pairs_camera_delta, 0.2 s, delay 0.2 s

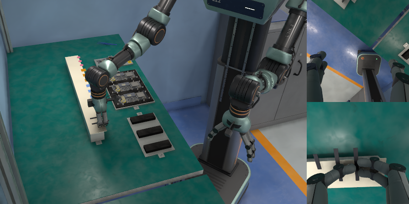R -222 89 1441, -4 79 62, 35 59 -73, 2, tips 0 -12 129, 12 7 130, -12 7 130. L 255 148 1131, -4 79 61, -83 -37 43, 126, tips 0 75 145, 12 -74 147, -12 -74 147. Base. Camera 1004, 4 -79 -61

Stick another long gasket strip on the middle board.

R: position x=+3 y=-7 z=+1 rotation rx=+0.0 ry=+1.2 rz=+0.9 grip=-2 thumb thumb_x=+0 thumb_y=+3 thumb_z=-1 index index_x=+0 index_y=-1 index_z=+0 middle middle_x=+0 middle_y=-2 middle_z=-1 | L: position x=+0 y=+1 z=+0 rotation rx=+0.0 ry=+0.1 rz=-0.1 | base forward=+0 left=+0 turn_left=+0.0
